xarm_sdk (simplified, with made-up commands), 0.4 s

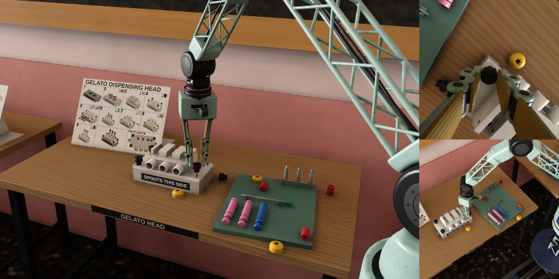R 699 -473 132, 0 0 -100, 86 51 0, 28. Base. Camera 206 712 765, 32 -86 -40, -93 -36 2
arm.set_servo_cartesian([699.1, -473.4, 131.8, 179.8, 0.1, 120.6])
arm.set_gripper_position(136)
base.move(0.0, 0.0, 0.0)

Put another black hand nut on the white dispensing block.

arm.set_servo_cartesian([698.6, -474.7, 121.5, 180.2, 0.1, 120.6])
arm.set_gripper_position(108)
base.move(0.1, 0.0, 0.0)
